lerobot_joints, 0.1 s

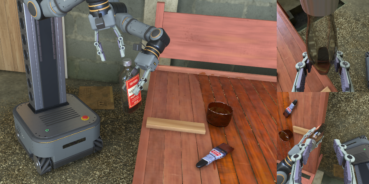R joints 56 -14 60 5 -107 -131, 658 -47 382, 13 25 -96, -58 -77 -27, 54. L joints 45 -2 43 43 -77 -86, 666 37 235, 18 -70 -70, -98 -18 -7, 41. Torso joints 553. Camera 1392 -544 686, -68 58 -45, 62 78 6
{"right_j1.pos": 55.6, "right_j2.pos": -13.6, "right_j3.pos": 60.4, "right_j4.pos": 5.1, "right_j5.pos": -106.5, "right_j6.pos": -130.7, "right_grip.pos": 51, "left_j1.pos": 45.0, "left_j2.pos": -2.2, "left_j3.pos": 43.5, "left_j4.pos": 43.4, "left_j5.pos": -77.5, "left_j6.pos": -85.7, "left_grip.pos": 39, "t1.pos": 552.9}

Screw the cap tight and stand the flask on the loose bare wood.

{"right_j1.pos": 65.4, "right_j2.pos": -16.3, "right_j3.pos": 44.2, "right_j4.pos": 3.3, "right_j5.pos": -104.8, "right_j6.pos": -162.3, "right_grip.pos": 51, "left_j1.pos": 44.8, "left_j2.pos": -2.2, "left_j3.pos": 43.8, "left_j4.pos": 43.5, "left_j5.pos": -77.7, "left_j6.pos": -85.6, "left_grip.pos": 30, "t1.pos": 553.0}
